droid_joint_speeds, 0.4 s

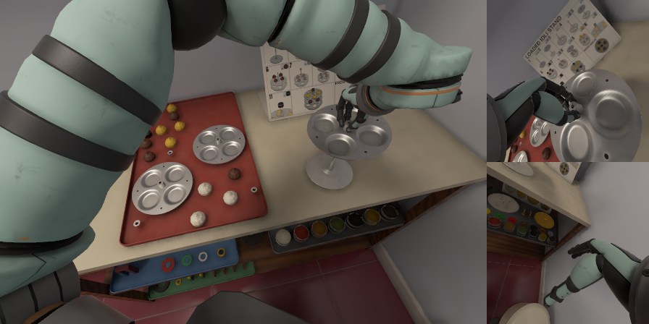R joints 41 134 -76 144 23 -15 98, 303 -409 72, -7 7 -100, 100 -2 -7, 81, tips 13 -10 103, 18 89 104, 3 90 105. L joints 132 21 -110 81 -118 91 -88, 570 -36 185, 6 -2 -100, -84 -55 -4, 8, tips 13 -27 105, 21 -50 106, 5 -44 105. Torso joints 178. Base. Head 22 41. Camera 178 29 507, 54 28 -79, 36 -93 -8

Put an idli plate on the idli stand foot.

[0.01, 0.00, -0.01, 0.00, 0.00, 0.00, 0.00, 0.00, 0.000, 0.000, 0.000, 0.000, 0.000, 0.000, 0.000, 0.000, 0.000, -0.16, 0.14, 0.02, 0.37, -0.37, -0.27, 0.74, 1.00, 0.000, 0.000, 0.000, 0.000, 0.000, 0.000, 0.000, 0.002, 0.001, 0.000, 0.000, 0.000, 0.000, 0.00, 0.00]
